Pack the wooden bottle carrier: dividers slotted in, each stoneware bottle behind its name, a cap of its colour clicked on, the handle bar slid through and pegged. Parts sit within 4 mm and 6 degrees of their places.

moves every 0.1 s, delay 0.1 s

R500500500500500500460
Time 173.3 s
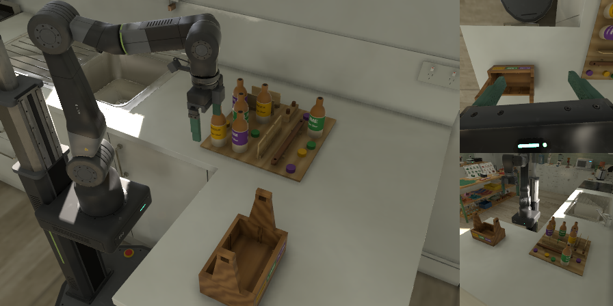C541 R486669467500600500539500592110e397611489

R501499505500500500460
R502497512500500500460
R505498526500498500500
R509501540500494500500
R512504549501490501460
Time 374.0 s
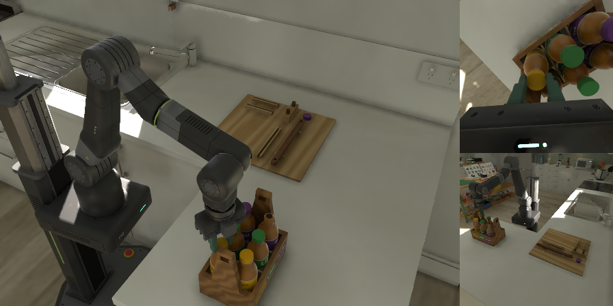C541 R496715406500600501584499555032e433621465

R499498501
hold
hold
R499499501500500500512
hold
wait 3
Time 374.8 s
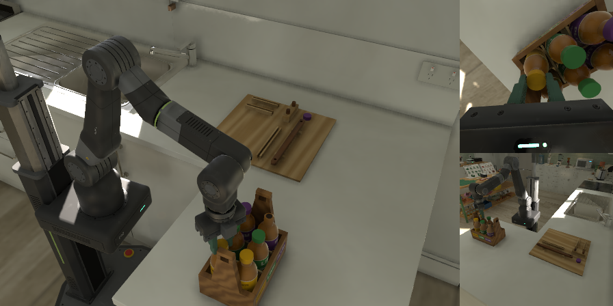C541 R496716406500600501584500555032e433621464

hold
hold
hold
R499492501
R499484503
R501481513
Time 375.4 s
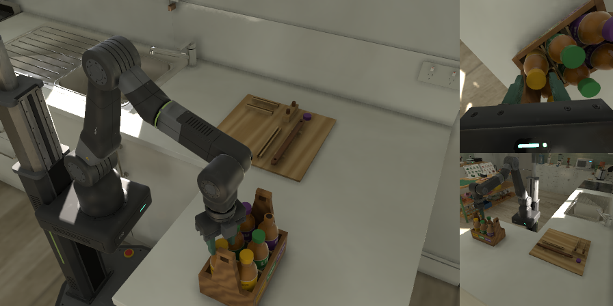C541 R496715406500600501584500555044e433621465

R503482526499499500508
R506483540498496499500
R508486549498494498500
R510489552498492498500
R511492552497489498500
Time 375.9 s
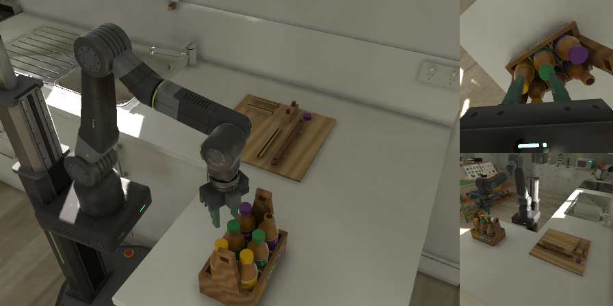C541 R498706419501600499582500558044e426617474

R513495552497487497500
R515497552497486496500
R517500552497485496500
R519503551498485496500
R521507549498485496500
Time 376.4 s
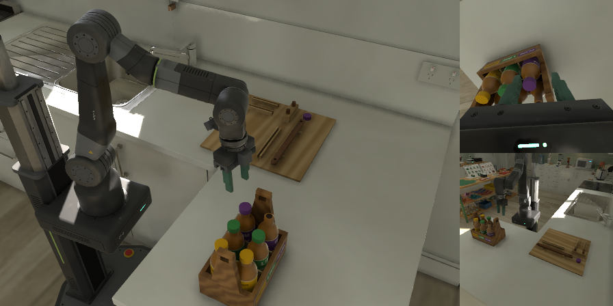C541 R506703448507599493566500575052e420614485

R523509548498484496500
R524512547499484496500
R525514547499485496500
R526514546499485496500
R526515546500485497500
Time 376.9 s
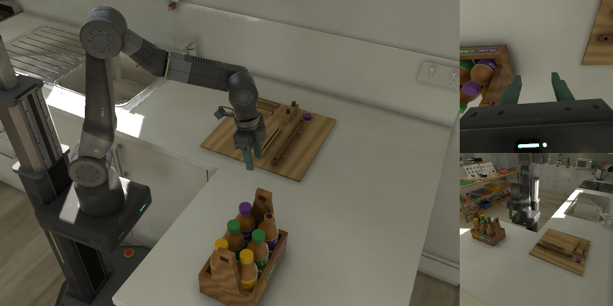C541 R520709477517598492539500592052e425616492

R526515545500485497500
R526515545500485497500
R525515546500485497500
R525514546501484498500
R525513546501484498500
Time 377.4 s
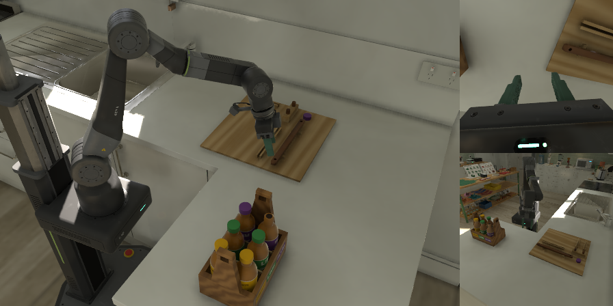C541 R535718503524597497511500599052e438621500

R524513546501485497500
R524513547501485496500
R524512548501485496500
R523511548501487497500
R522510547501489497500
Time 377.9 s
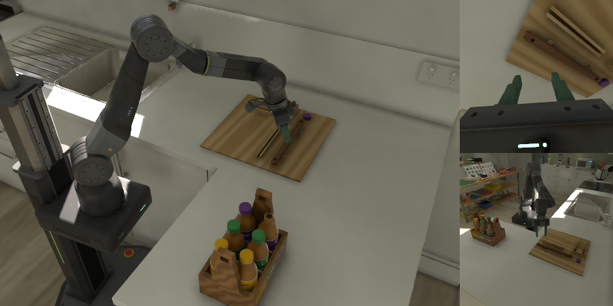C541 R549725530528596505482500598052e450629511

R522510547501491497500
R522510548501493497500
R521511548501496498500
R521511547501498498500
R521510547
